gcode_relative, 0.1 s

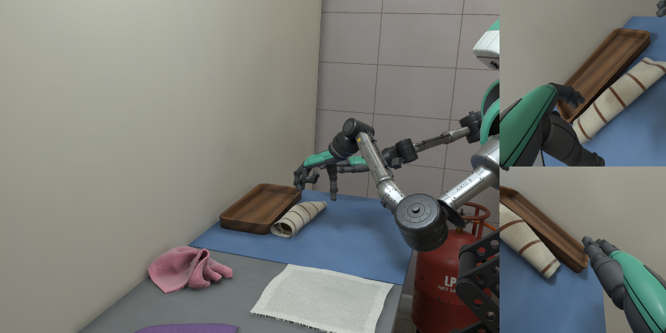R 513 -177 65, 43 5 -90, 89 13 44, 30, tips 55 104 75, 26 143 97, 4 153 102, -18 145 98, -40 123 85. L 536 85 125, 7 -2 -100, -97 25 -7, 88, tips 15 5 125, 23 -98 125, 6 -98 125, -10 -40 66, -22 -39 60. Base. Camera 168 1478 584, 36 -89 -26, -92 -38 2

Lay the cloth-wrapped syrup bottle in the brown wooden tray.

T1 G91 G1 X-3.3 Y-7.4 Z2.4 A0.1 B0.6 C0.4 S29.7
T2 G91 G1 X10.2 Y-17.0 Z-5.4 A-0.2 B-0.5 C2.6 S88.3
